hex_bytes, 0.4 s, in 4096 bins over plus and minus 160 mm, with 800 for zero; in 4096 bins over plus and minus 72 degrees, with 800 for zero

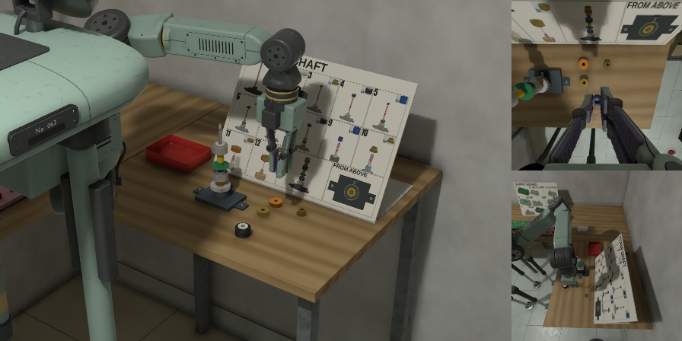R 58 821 1513, 0 100 0, 83 1 -55, 12. Base. Camera 953, 1 48 88, 100 -1 0

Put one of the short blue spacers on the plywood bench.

7FE924C18800800800FEF800800800
